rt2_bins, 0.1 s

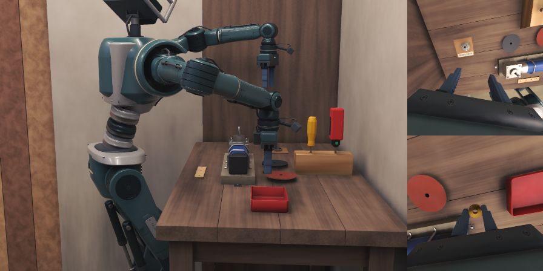R 303 -436 67, 1 1 -100, -49 -87 -1, 29. L 568 -7 283, 0 0 -100, -78 -62 0, 62. Base. Camera -496 -1704 448, 41 89 -18, 91 -42 0

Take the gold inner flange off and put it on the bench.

0 128 127 117 128 128 128 253 128 128 128 128 128 128 111 128 128 128
